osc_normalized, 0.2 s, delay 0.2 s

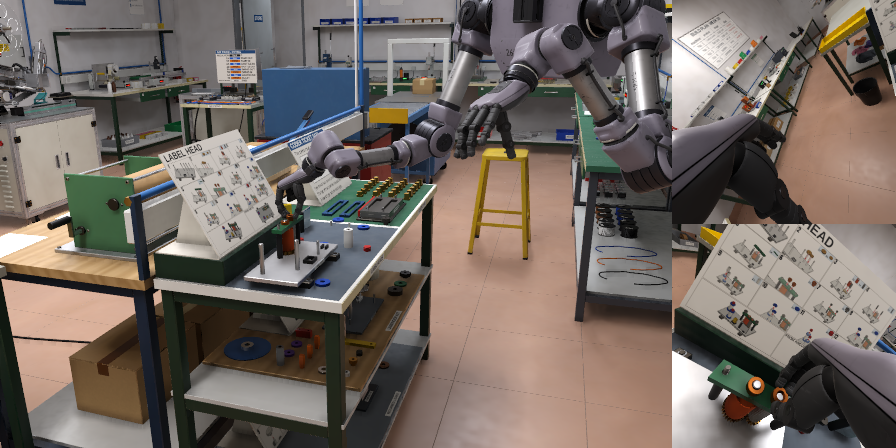R 541 -416 934, 4 -2 -100, 56 -83 4, 16, tips 15 32 124, 22 64 125, 5 62 125, -12 43 56, -28 40 51. L 438 231 1195, 13 16 -98, -99 11 -12, 96, tips 15 12 123, 26 -105 124, 5 -106 125, -16 -106 122, -40 -102 103. Base. Camera 1271 1083 1424, -48 -82 -30, -86 51 -2

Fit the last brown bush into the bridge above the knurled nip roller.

[0.003, 0.001, -0.003, 0.001, 0.001, 0.010, 0.97, 0.000, 0.000, 0.000, 0.000, 0.000, 0.000, 0.000, 0.000, 0.000, 0.000, 0.000, 0.000, 0.000, 0.000, 0.000, 0.000, 0.000, 0.000, 0.000, 0.000, 0.000, -1.00, 0.000, 0.000, 0.000, 0.000, 0.000, 0.000, 0.000, 0.000, 0.000, 0.000, 0.000, 0.000, 0.000, 0.000, 0.000, 0.000, 0.000, 0.000]
